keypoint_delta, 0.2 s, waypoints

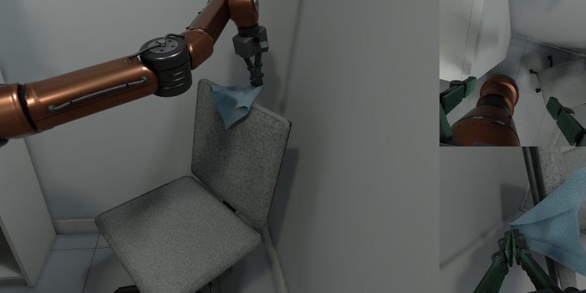R 147 396 1030, 27 93 24, -71 36 -60, 2. L -670 246 873, 0 100 0, 100 0 9, 138. Camera 1327, 3 54 84, 100 -5 0

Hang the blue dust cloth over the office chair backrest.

R506543506499501498506498503 L500500500500500500500500500
